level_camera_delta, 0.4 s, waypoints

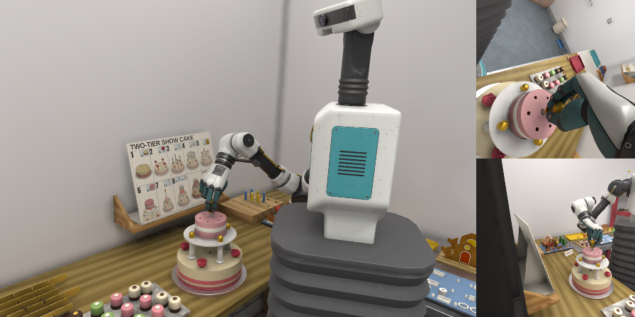R -69 441 1087, -23 97 1, -26 -5 -97, 4, tips 16 33 124, 23 51 124, 6 54 126, -10 43 56, -22 42 51. Base. Camera 691, 1 25 97, 100 -4 0

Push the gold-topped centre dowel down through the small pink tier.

R501507500500500500496t498510497i500499499m500494497r499500499l500500500 B500500500
